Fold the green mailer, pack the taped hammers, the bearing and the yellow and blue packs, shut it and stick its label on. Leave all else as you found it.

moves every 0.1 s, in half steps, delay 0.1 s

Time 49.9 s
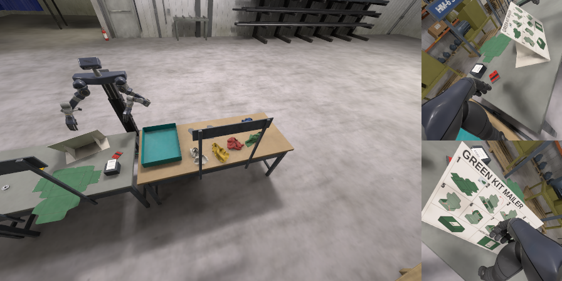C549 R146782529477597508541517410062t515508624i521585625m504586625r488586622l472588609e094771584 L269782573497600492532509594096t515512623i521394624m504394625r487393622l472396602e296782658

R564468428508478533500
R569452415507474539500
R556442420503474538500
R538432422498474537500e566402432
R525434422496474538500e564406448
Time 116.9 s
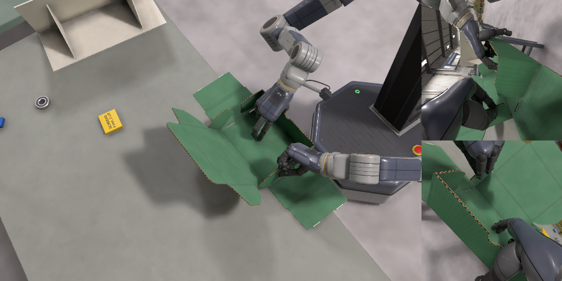C562 R521795417489599504431495428096t515492622i524606624m506607625r490540566l479539560e530789497 L525783373434572478547517414000t513459623i517448626m507456564r490459557l478459552e633787367

hold
Rt501500500m504491503 Lt508475488r500498499
hold
hold
hold
hold
Rt499500500
hold
hold
hold
hold
hold
Lt509475488
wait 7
Rm504490502 L505520508500500502500e516514503
L513530515498502506500
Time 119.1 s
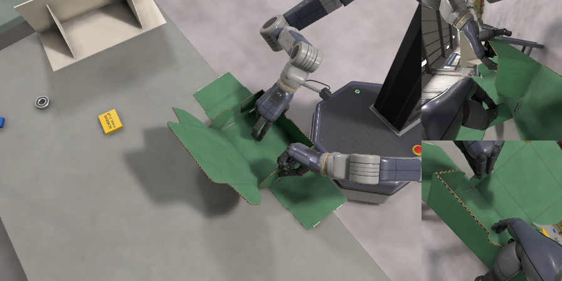C562 R521795417489599504431495428096t516492622i524606624m506607625r490540566l479539560e530789497 L525783373434572478547517413000t514459623i516448626m507455563r490457556l478458551e633787367

Rm504490503 L515536513498502506500
L511536509498502506500
L508536505496502506500
L502536502498502504500t509476488
L496536498
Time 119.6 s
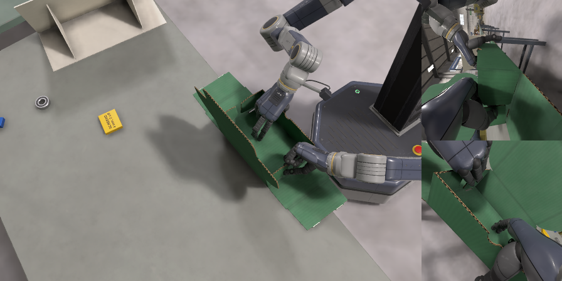C562 R521795417489599504431496428096t516492622i524606624m506608625r490540566l479539560e530789497 L529788376428565476544518412000t515459623i516448626m507455563r490457556l478458551e639796370

L490538497i507531483
Rm504488503 L483538507t504475488
Rt500498501 L477538514
Rt500497501m504487504 L481538513
Rt500497501 L488536503
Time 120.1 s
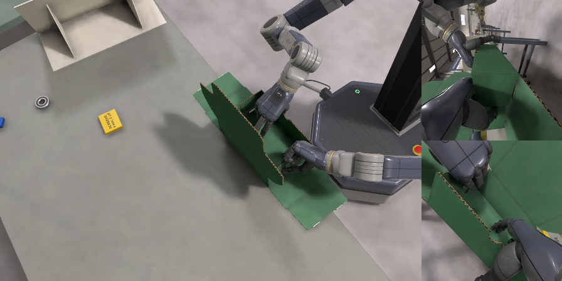C562 R521795417489599504431495428096t515490623i524606624m506608625r490540566l479539560e530789497 L527790378427565477544518412000t514458622i516446626m506455563r490457556l478458551e639797372

hold
hold
R504498500t500505502i500492502m502488502
R504462502t500513501i500483501m500485500e484456475
R498432506i500485501m499489499e480442474
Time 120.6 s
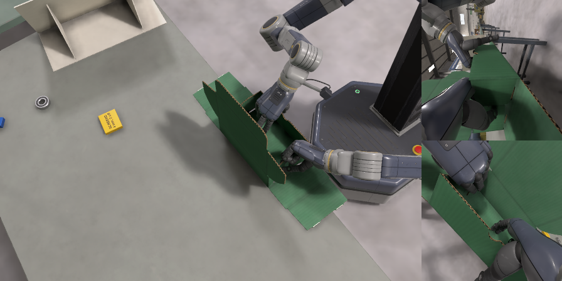C562 R522794418491599507431499427094t516491624i524601625m508600627r490540566l479539560e530788496 L527790379428565476545518412000t514458622i516446626m506455563r490457556l478458551e639798372

R495418514t499511500i500489500m498492499e481444481
R494420522496496498500t499511500i500488500m499488500e484458497
R492426529486492501500t500513500i500488500m500488500
R486448549476488504500t500511500i500488500m500488500
R481474569469486508500t500510500i500495500m500490500
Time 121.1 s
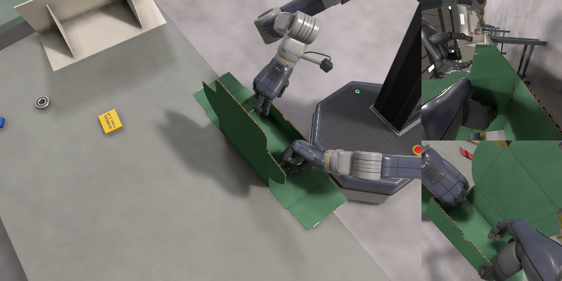C562 R520774422493600503434498425057t515509625i524580625m506584626r490540566l479539560e525777495 L527790379428565476545518412000t514457622i516446626m506455563r490457556l478458551e639797372

R478504579465484507500t500503500i500496500m500494500
R480524579465484507500t500502500m500496500
R480532579465484507500t500499500i500499500m500499500
R480534579465482507500t500508499i499496500m500495499r500500499l500500499 L492530495
R480534577465484507500t500503500i499500500m500499500l501500500
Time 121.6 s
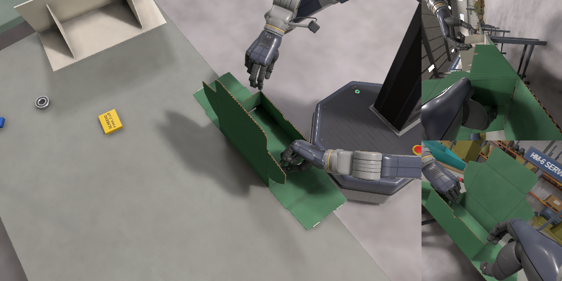C562 R515775444487593467448465422041t515517625i524573625m506574626r490540566l479539560e535800520 L527790379428565476545518412000t514458622i516446626m506455563r490457556l478458551e639797372

R478534577465484507500t500507499i500497499m500497499
R478536577465484507500t500499500i500502500m500502500
R478538575465484509500
R478538575465484509500
R478534571467484507500
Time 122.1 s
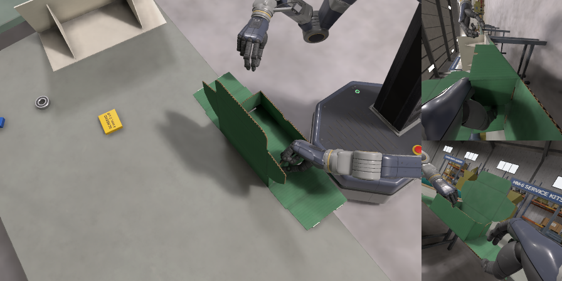C562 R510784465487575435464436433037t515521624i523573625m506573625r491540566l479539560e567821529 L527790379428565476545518412000t514458622i516446626m506455563r490457556l478458551e639797372

R487522543480490504500
hold
R498502496
hold
hold
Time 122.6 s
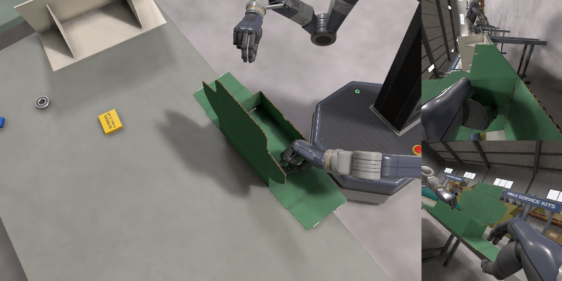C562 R508787472489566425470426440037t515521624i523573625m506573625r491540566l479539560e575823528 L527790379428565476545518412000t514458622i516446626m506455563r490457556l478458551e639797372

hold
hold
R496504498
hold
R498502498
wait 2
R496544496496498500500
R494586494492496499500
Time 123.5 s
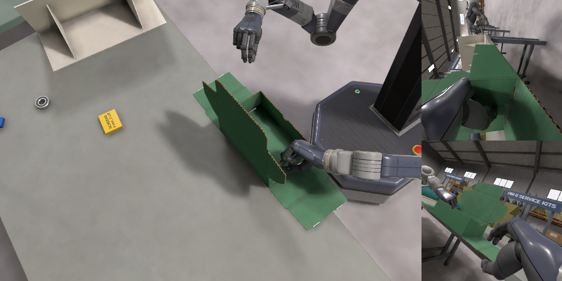C562 R508787472489566426470427439037t515521624i523573625m506573625r491540566l479539560e575823528 L527790379428565476545518412000t514458622i516446626m506455563r490457556l478458551e639797372

R495600492490494499500
R493600491492496499500
R493600489492496499500
R489594485492496499500
R474576468492496499500
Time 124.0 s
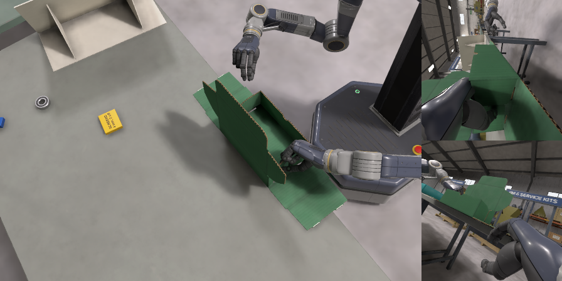C562 R506812470492559420472422445037t515521624i523573625m506573625r491540566l479539560e586826522 L527790379428565476545518412000t514458622i516446626m506455563r490457556l478458551e639797372

R462550449492496499500e465496517
R460500449492496499500
R467456463494494500500
R482428479500488504500
R491418491505484508500
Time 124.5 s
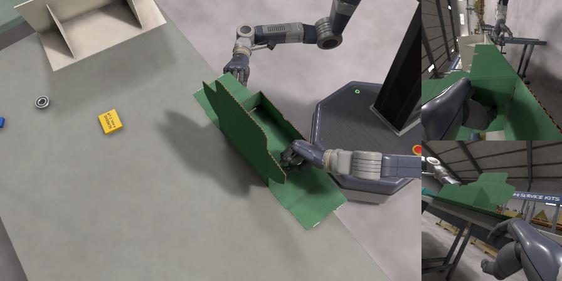C562 R498818460497553415474417450037t515521624i523573625m506573625r491540566l479539560e578824525 L527790379428565476545518412000t514458622i516446626m506455563r490457556l478458551e639797372

R494414494509480511500
R495416490511476511500
R495416482511474513500
R496420478511476513500
R497452484508484507500e447468512
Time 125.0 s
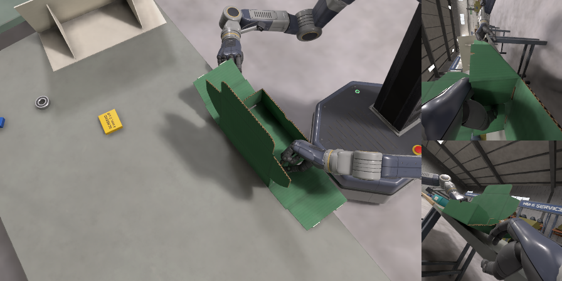C562 R497795457508560420494420440037t515521624i523573625m506572625r491540566l479539560e558817530 L527790379428565476545518413000t515458622i516446626m506455562r490457556l478458551e639797372

R499486492
R498500498m500502500
Rm500502501
R500498496
R502472478504490506500
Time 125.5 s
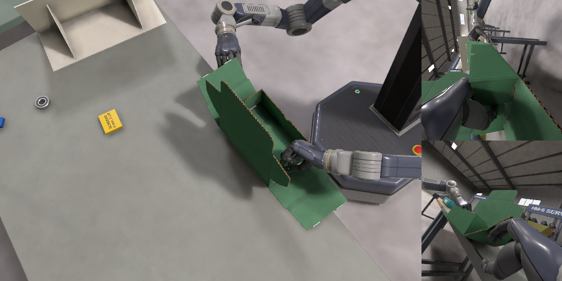C562 R497789455512562423501422437037t515521624i523573625m506573625r491540566l479539560e551813531 L527790379428565476545518412000t515458622i516446626m506455563r490457556l478458551e639797372

R506442454507478513500m500501500
R511436439509474515500
R515446433507474515500m500500499
R517460431507476515500i501501500
R517470431507478513500
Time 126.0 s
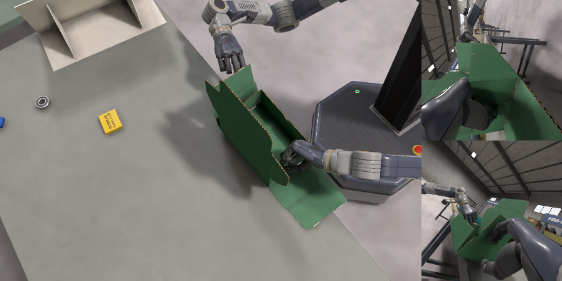C562 R500776444519568429520427435037t515521624i523572625m506574625r491540566l479539560e537802526 L527790379428565476545518412000t514458622i516446626m506454563r490457556l478458551e639797372

R519482433509480513500
R517494439511482517500e468454467
R512508449526486524500i500504501
R509522461544492531500i500506501
R506528472549498536500m500499500
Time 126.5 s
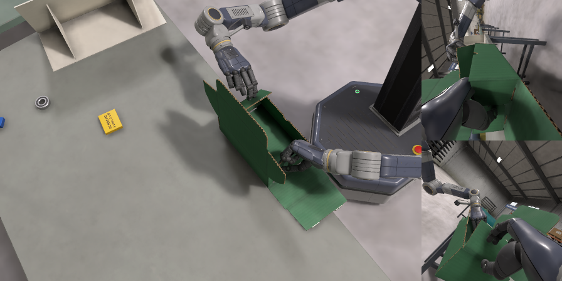C562 R504772428519580443544441432036t515521624i524570625m506574625r491540566l479539560e527788517 L526790379428565476545518412000t514458622i516446626m506454563r490457556l478458551e639797372

R502530478547500536500i500504500
R501532482546500534500i500502500
R499534486542502533500e485452481
R499534492534504531500t500504500i500499500m500499500e491466489
R494534500526506526500t501508499i499496500m500497500r500500498l500500498e494478498
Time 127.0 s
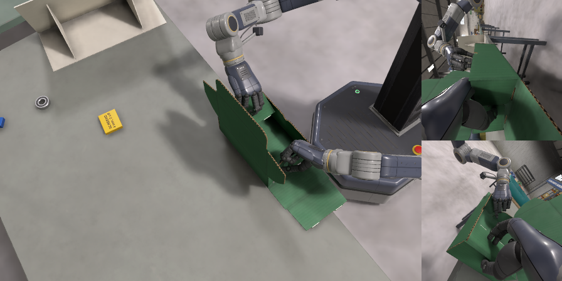C562 R504779425493598479556486418040t515520624i524576625m506573625r491540566l479539560e520772510 L526790379428565476545518412000t514458622i516446626m506454563r490457556l478458551e639797372

R489530511517504515500e498494506
R484522519508502507500m500498500r500500497l500500497
R487514513r499500497
Rt499494501i501500500m500502501r500500502l500500502
Rr500500502l500500502
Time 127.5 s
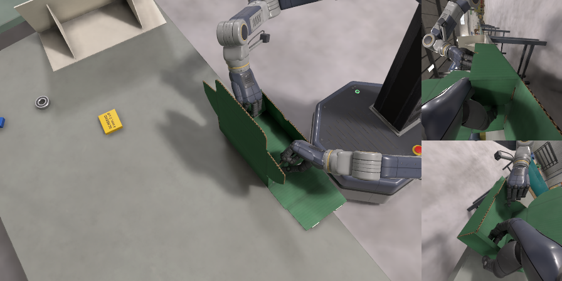C562 R502786427477597497553510416030t516527623i523573625m506571625r490540562l479539556e520770511 L527790379428565476545518412000t514458622i516446626m506454563r490457556l478458551e639797372

Rm500502501r500500502
Rt500500501i500501500r500500502l500500501
Rt500505500i499500500
Rt500506500m500499500
R498504500502500500500t500506500
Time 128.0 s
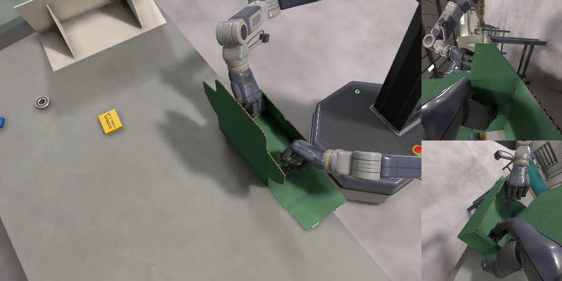C562 R501786428477597497553510416036t515523625i524574625m506574626r490540566l479539559e520770511 L527790379428565476545518412000t514458622i516446626m506454563r490457556l478458551e639797372

Rt500505500i501500500
Rt500505500
R498504500t500504500
Rt500504500
R500504500500502498500t500504500i499500500
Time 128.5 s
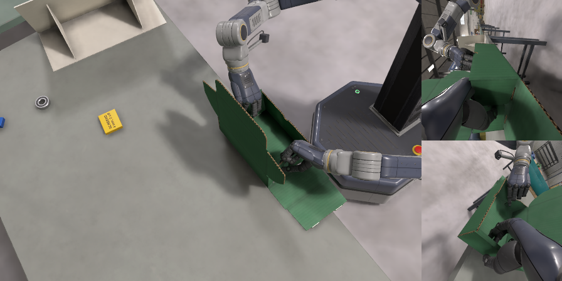C562 R501786428477597497553510416028t515531625i524575625m506574626r490540566l479539559e520770511 L527790379428565476545518412000t514458622i516446626m506454563r490457556l478458551e639797372

Rt500504500
R498504500t500504500
R498504500502500500500t500504500
Rt500504500
hold
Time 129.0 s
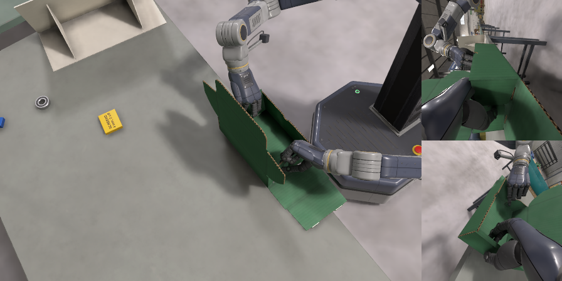C562 R501786428478597497553510415022t515537625i523575625m506574626r490540566l479539559e520770511 L527790379428565476545518412000t514458622i516446626m506454563r490457556l478458551e639797372

R498504500t501517493i500491499m500490497r500500498l500500499
R498504502494498494500t504532483i499483496m499482493r500500497l500500497
R496502504485496487500t506540474i498478493m499477490
R496500504473494482500i498485495m499484493r500500497l501501497
R496498504466492477500t506538476m500488496r500500497
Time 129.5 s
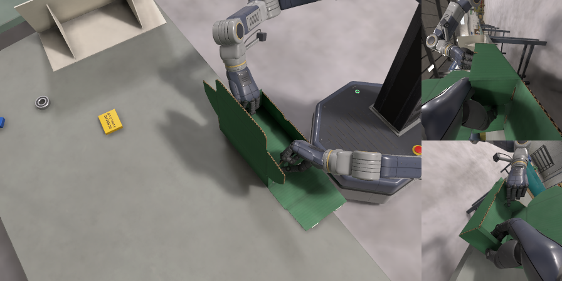C562 R501787429482598493554504416004t516544623i523563623m506563622r490541563l478539557e520772513 L526790379428565476545518412000t514458622i516446626m506454563r490457556l478458551e639797372

R496496506464492475500r500500497l501501498
R494496506464492473500i499488496m500486494r500500497l500500498
R494496506464494475500t505534477i499486495m499484492l500500498
R494498506468494477500t505532478m499482491r499500497l500500498e515530509
R494498506473494482500t504530480i498482494m499480490l500501498
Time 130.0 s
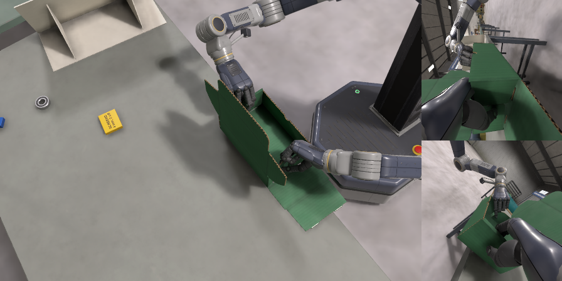C562 R500786429504592460557465426003t516549621i523567624m506567625r490541560l479540554e525784516 L526790379428565476545518413000t514458622i516446626m506454563r490457556l478458551e639797372

R494496506477496484500r500501497
R495492508481496486500
R497490508487496491500i498482494m499482491l500501499
R502488504500498500500
R504488500517504511500
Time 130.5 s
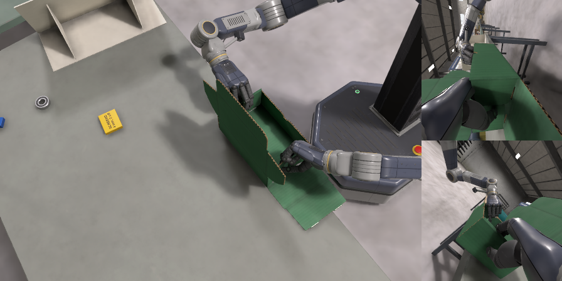C562 R500787429514584448555450433005t515547622i523568624m506566625r490542556l478542551e527788517 L526790379428565477545518412000t514457622i516446626m506454563r490457556l478458551e639797372

R506492494531506520500
R507498490536508525500
R509502489538508525500
R509502487536508523500e481450486
R507504489525506516500t505533479m499482491r499501500
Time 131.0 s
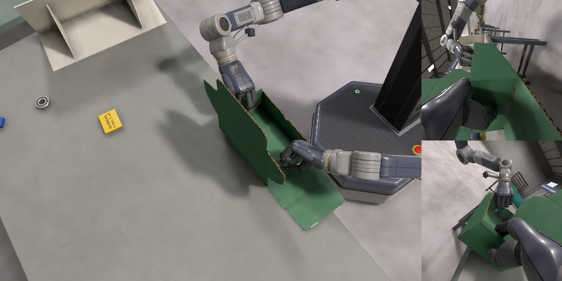C562 R500786430493597475556483419003t516547622i523565623m506565624r490542555l478542551e522779516 L526790379428565476545518412000t514458622i516446626m506454563r490457556l478458551e639797372

R505504490511502507500
Rt505536477i499487496m499484492
hold
Lt504477489i506532484
R502508494 L496526496t502489496i503516494
R505518492502500502500 L496518496t500501500i500501500m500500501
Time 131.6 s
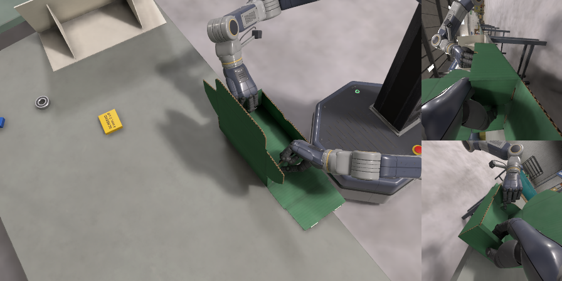C562 R501786429486598486555496416003t516545623i523563623m507563623r490543555l478542551e521774514 L526790379428565476545518412000t514457622i516446626m506454563r490457556l478458551e639797372

R505524492 L496512496t500502500i499499500m500500501
R505532492504500502500t506538476i498486496 L496506496t500503500i499499499m500499500
R505536492 L496502496t500503500i500499499m500500499
R505540492 Lt501509500i499488499m500501503r500502502l500501502
R503544492 Lt501511501i498484498m500501505r500501504l501502503
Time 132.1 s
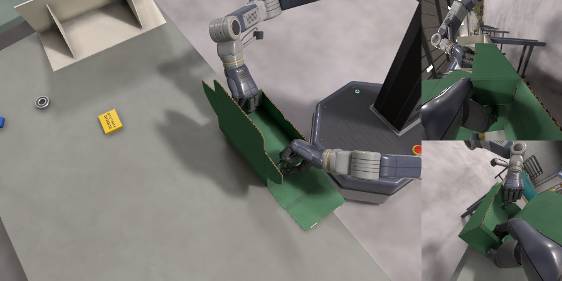C562 R501787429484598486554497416003t516545623i523562623m507563622r490543555l478542551e521775515 L526790379428566477544517412000t514463623i516444627m506454563r490457556l478458551e638796372

R502546494 Lt501510502i499491497m500502509r500502507l501502505
R502548494 Lt501505501i500499499l500501504
Lt500499501m500502509r500500504
Li500503500m500500507r500500502l500500502
Li500502500m500499507r500500502
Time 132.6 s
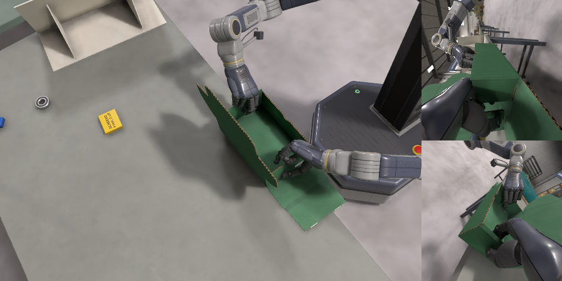C562 R501787429483597485555496416003t516544623i523562623m507562622r490543555l478542551e521775515 L526790379428565477544518412014t515473624i515433625m506457573r490459563l478460557e638797372

Ll501500502
Lm500500501r500500502
Lm500501498r500501501
L498504496l500500501
L498504494m500501497
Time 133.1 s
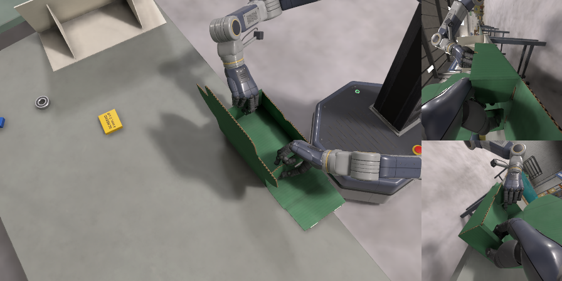C562 R501787429483597485555496416003t516544623i523562623m507562622r490543555l478542551e521775515 L526790379428565477544518412011t515472625i515435625m506457579r490459566l479461559e638797372

Lm500500497
L498502496m500500497
Lm499500497
R503544492508500499500 Lm499500497
R505532490514502501500
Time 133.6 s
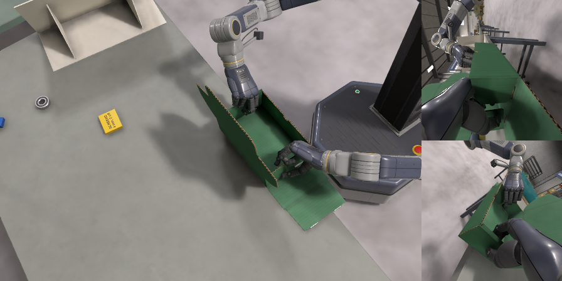C562 R501787429483597485555496416003t516544623i523562623m507563622r490543555l478542551e521775515 L526790378428565477544517412011t515472625i515435625m506457575r490460566l479461560e638797372

R505518490518502505500 Lm500500498
R505508492510500503500 Lt501499499
R500500498498500496500 Lm500500501
R498498506481496484500 Lt500499500
R497498510468492477500
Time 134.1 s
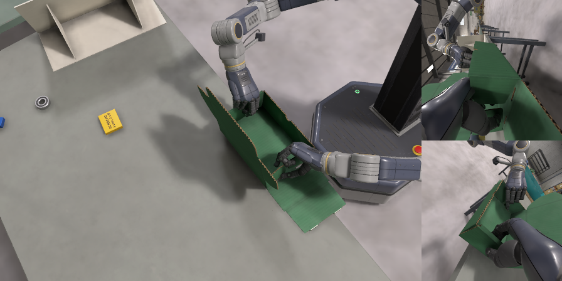C562 R501787428482598492554503416003t516545623i523563624m507563623r490543555l478542551e520773513 L526791378428566477544518412011t515471624i515435625m506456573r490460566l479461560e638797371

R495498512462492477500 Lt500500501
R493496511462492477500e517540515
R493496511466492477500t505534477i498482493m498481491e515532511
R495498510469494480500t504532479i497480492m498479490
R497498508473494482500
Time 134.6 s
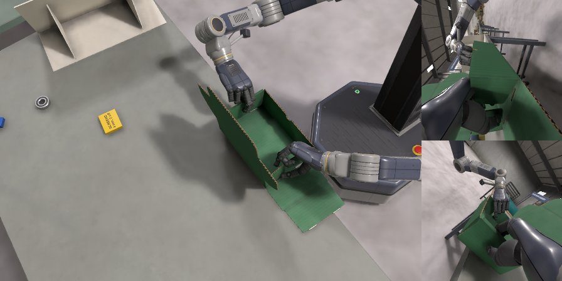C562 R500786429503592462557467425003t516549622i524566625m507567625r490543556l478542551e525784517 L526791378428566477544518412011t515471625i515435625m506456574r490460566l479461560e638797372

R499494508477494484500
R500494506483496489500
R502494502490498493500t507535478i499482494 Lm501500501r500500501
R506492498508500505500
R510492495525504516500i499481493 Lm500499501
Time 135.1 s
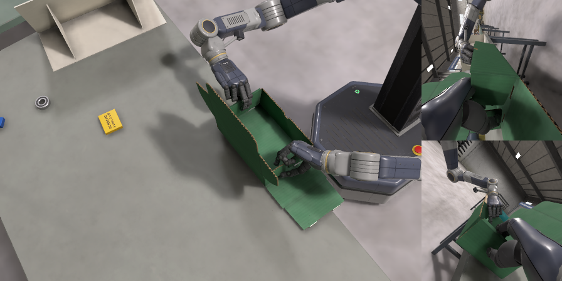C562 R499786430513584448555450433005t514546622i522566624m504565625r490543556l478542551e527788517 L526790378428566477545518412010t515471625i515435625m506457574r490460565l479461560e638796371

R511496493534506523500
R511502491538508525500t507533479m501479488e479452492
R509504489536508523500
R507504490531508520500
R506504496517504513500 Lm500500499
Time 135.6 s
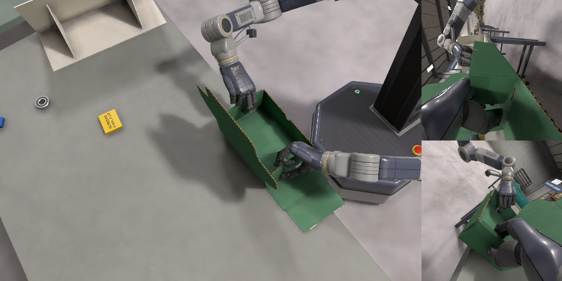C562 R500786429492597478556487418003t515546622i523564623m505564624r490543555l478542551e522777516 L526791378428566477544518412011t515471625i515435625m506456575r490460566l479461560e638797372

R504500500506502504500t506536477i498485495m500482490
hold
hold
R502512500
R502522498502500502500
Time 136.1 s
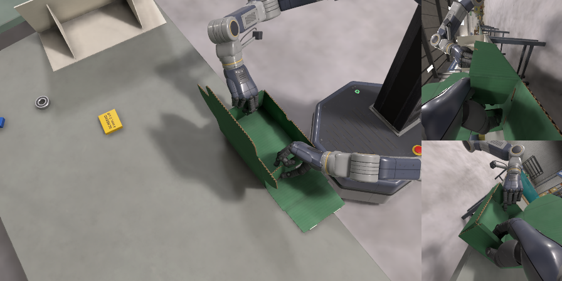C562 R501786428486598486555496416003t516545623i523563623m508563623r490543555l478542551e521774514 L526791378428566477544518412011t515471625i515435625m506456574r490460566l479461560e638797372

R504528498t505536477m497483492
R502536498504500500500t505537475m497485494
R502540498
R502544498
R500550498
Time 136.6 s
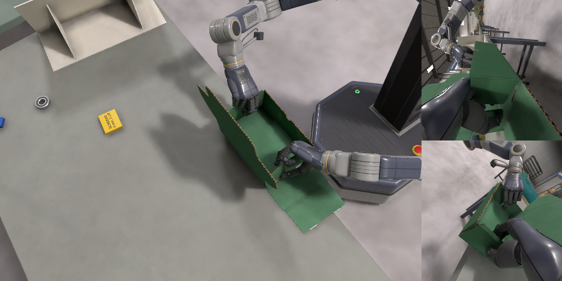C562 R501787428484598485555496416003t516545623i523563623m506563623r490543555l478542551e521775515 L526790378428566477544518412011t515471625i515435625m506456574r490460566l479461560e638797372

R500554498
hold
R500554498508500497500
hold
hold
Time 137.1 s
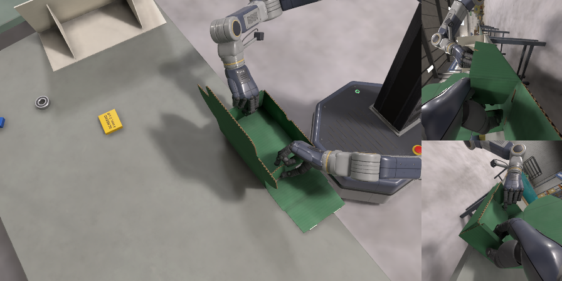C562 R501787428483597485555496416003t515545623i522563623m506563623r490544555l478542551e521775515 L526790378428566477544518412011t515471625i515435625m506456574r490460566l479461560e638797372

R502536496514502501500
R502520496520504506500
R502510496512502503500
R500502500498498496500
R498498504483496487500e505518514
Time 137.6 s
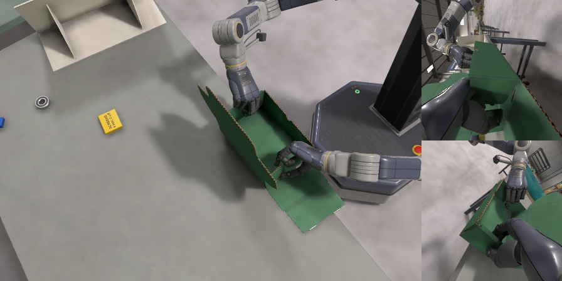C562 R501787428481598492554504416003t515545623i522563623m506563623r490543555l478542551e520773513 L526791378428566477544518412011t515471625i515435625m506456574r490460566l479461560e638797372

R495498508470494478500
R495496512462492475500
R495496512462492475500m500483492
R495496512466492477500t506535477i499483494
R495496510469492480500t505533479i498481493m499480490
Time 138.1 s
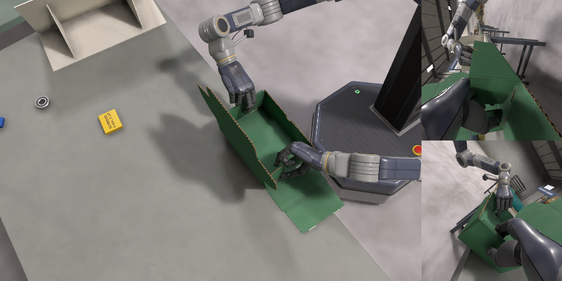C562 R500786429501594465557471423003t516548622i523566624m506565625r490543556l478542551e524782517 L526791378428566477544518412011t515471625i515435625m506456574r490460566l479461560e638797371

R495498510473494482500
R497496508477494484500
R500494506483496489500 Lm500500501
Ri499481494
R506492498506500504500e494486504
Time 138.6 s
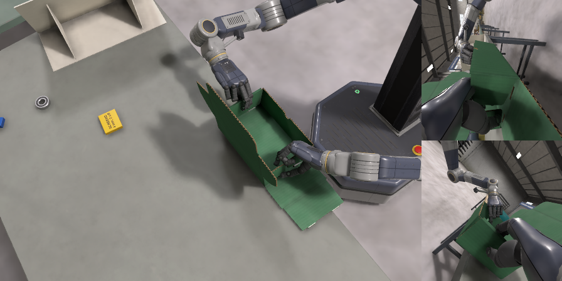C562 R499786430513585448555450433005t515546622i523567624m507565625r490543556l478542551e527788517 L526790378429566477545518412011t515471625i515435625m506457574r490460566l479461560e638797371

R508492495523504514500
R511494493533506521500i497480493m498480489
R511500491538508525500
R511504489538508525500
R509504491533508521500
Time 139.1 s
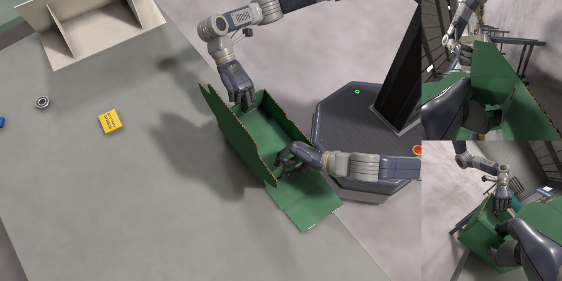C562 R500786429496596471557478421003t515547622i523565624m506564624r490543555l478542551e523780517 L526791378428566477545518412011t515471625i515435625m506457575r490460566l479461560e638797372

R504502494519504514500t506535477i498484494m500482490
hold
hold
R502512500
R504522500502502502500e502506506
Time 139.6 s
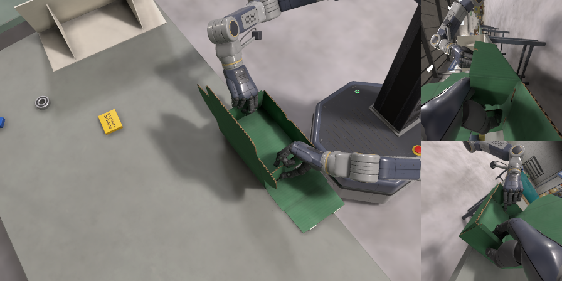C562 R501786428486598486555496417003t515545623i522563623m506563623r490543555l478542551e521774514 L526791378428566477544518412011t515471625i515435625m506457575r490460566l479461560e638797372

R504528500 Lm500500499
R504536500504500500500t507538475i499486495m499485493
R502540500
R502546500
R502552500
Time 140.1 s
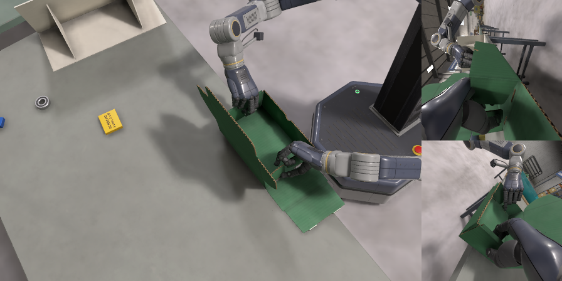C562 R501787428484598485554496416003t515545623i523562623m506563623r490543555l478542551e521775515 L526790378428566477544518412011t515471625i515435625m506457574r490460566l479461560e638797372

R502556500
hold
hold
R502554500t506535478i499488497m500486495 Lm499500500
R502552500t505529484i499492498m500490496
